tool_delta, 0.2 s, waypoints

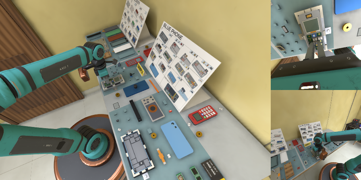R -269 602 576, 0 100 0, 37 0 -93, 12. Camera 646, -12 77 62, 99 15 0

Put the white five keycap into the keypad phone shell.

R500499503500500500505
